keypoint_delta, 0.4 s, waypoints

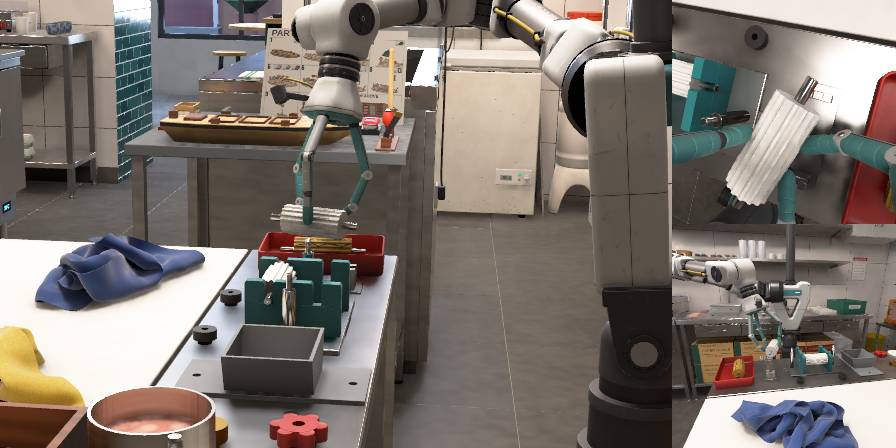R -19 357 1554, -12 95 -30, 35 32 88, 38, tips 0 -36 199, 16 12 197, -16 12 197. Base. Camera 1309, 0 23 97, 100 -2 0

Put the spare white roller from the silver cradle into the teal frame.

R532473389444505577468493513t500525495i488487495m512488495 B500500500
